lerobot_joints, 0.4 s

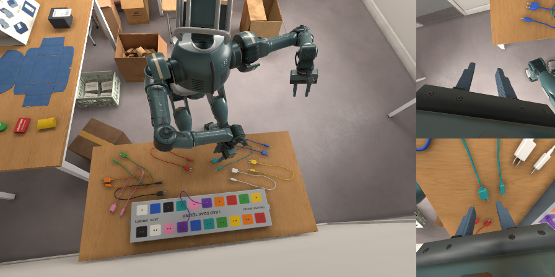R joints 92 13 -103 97 -94 97 -8, 416 -60 74, 5 -34 -94, 100 5 3, 42. L joints 120 98 -88 136 -89 103 0, 315 398 256, 35 13 -93, -53 -79 -31, 42. Torso joints 305. Base. Camera 697 -267 1045, -37 18 -91, 36 93 4
{"right_j1.pos": 92.0, "right_j2.pos": 12.6, "right_j3.pos": -103.2, "right_j4.pos": 97.0, "right_j5.pos": -94.3, "right_j6.pos": 96.8, "right_j7.pos": -8.4, "right_grip.pos": 38, "left_j1.pos": 119.7, "left_j2.pos": 98.0, "left_j3.pos": -88.1, "left_j4.pos": 135.7, "left_j5.pos": -88.9, "left_j6.pos": 103.1, "left_j7.pos": 0.3, "left_grip.pos": 38, "t1.pos": 305.0, "forward.pos": 0.0, "left.pos": 0.0, "turn_left.pos": 0.0}

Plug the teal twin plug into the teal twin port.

{"right_j1.pos": 91.6, "right_j2.pos": 11.9, "right_j3.pos": -103.7, "right_j4.pos": 96.0, "right_j5.pos": -94.1, "right_j6.pos": 97.3, "right_j7.pos": -10.2, "right_grip.pos": 38, "left_j1.pos": 119.7, "left_j2.pos": 98.0, "left_j3.pos": -88.1, "left_j4.pos": 135.7, "left_j5.pos": -88.9, "left_j6.pos": 103.1, "left_j7.pos": 0.3, "left_grip.pos": 38, "t1.pos": 304.9, "forward.pos": 0.0, "left.pos": 0.0, "turn_left.pos": 0.0}
